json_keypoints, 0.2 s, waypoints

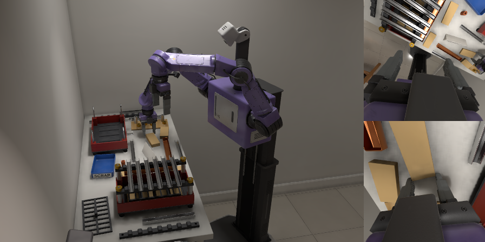R 368 -419 913, 0 0 -100, 98 -18 0, 50. L 490 19 1283, 0 0 -100, 0 -100 0, 94. Base. Camera 1119 1344 1975, -43 -78 -46, -87 49 -1
{"right": {"points": [368.1, -419.1, 1033.0, 333.5, -412.6, 913.1, 402.3, -425.3, 913.0]}, "left": {"points": [490.2, 19.2, 1402.5, 490.0, -37.6, 1282.5, 490.0, 76.4, 1282.6]}, "base": [0.0, 0.0, 0.000]}

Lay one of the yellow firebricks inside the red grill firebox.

{"right": {"points": [374.1, -424.5, 1086.4, 344.9, -417.1, 966.5, 402.8, -431.3, 966.4]}, "left": {"points": [489.2, 20.3, 1402.7, 489.1, -36.6, 1282.6, 489.1, 77.4, 1282.7]}}
